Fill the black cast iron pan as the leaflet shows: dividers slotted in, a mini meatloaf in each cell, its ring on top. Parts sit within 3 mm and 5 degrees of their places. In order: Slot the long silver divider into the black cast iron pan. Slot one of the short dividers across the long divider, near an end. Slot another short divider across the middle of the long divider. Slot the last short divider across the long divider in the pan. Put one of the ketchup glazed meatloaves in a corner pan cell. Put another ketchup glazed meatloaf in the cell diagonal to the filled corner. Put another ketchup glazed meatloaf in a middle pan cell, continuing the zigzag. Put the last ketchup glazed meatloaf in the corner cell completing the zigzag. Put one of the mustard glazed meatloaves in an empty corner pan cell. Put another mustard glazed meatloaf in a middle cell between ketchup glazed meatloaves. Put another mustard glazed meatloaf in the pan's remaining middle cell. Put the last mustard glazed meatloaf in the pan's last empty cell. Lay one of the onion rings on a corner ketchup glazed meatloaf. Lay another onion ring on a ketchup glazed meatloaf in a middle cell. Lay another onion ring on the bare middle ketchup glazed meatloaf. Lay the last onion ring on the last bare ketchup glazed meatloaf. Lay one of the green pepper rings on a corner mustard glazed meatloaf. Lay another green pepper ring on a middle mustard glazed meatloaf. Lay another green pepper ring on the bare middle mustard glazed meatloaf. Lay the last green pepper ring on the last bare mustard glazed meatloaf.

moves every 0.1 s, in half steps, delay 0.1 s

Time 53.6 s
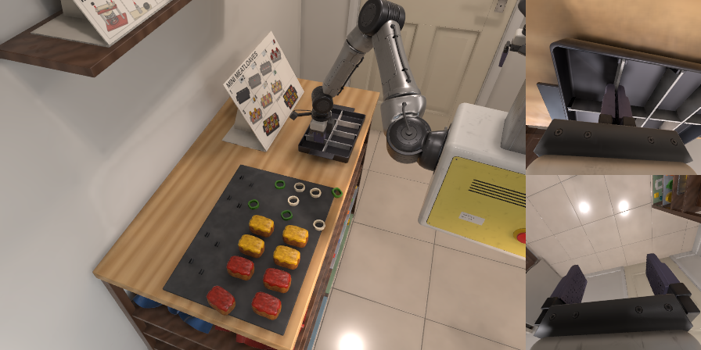C546 R694679533500600500412500547094e729646460 L536747529500600500540500592006e573628521

hold
hold
hold
L500480500
L499458498500500500540
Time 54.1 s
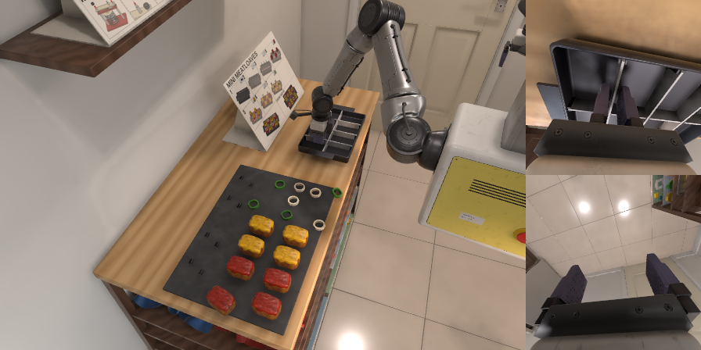C546 R694679533500600500412500547094e729646460 L536747529500600500540500592016e573628521

L495442488500502500540
L487436476500502500540
L478444455500500500540
L469456435500500500540
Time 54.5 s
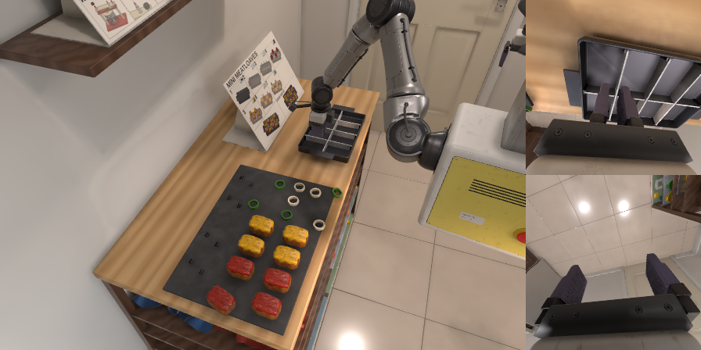C546 R694679533500600500412500547094e729646460 L534734526500600500541500591017e576620517

L457474415500502500540
L451486406500502500537
L450494401500504500500
L450498401500504500500
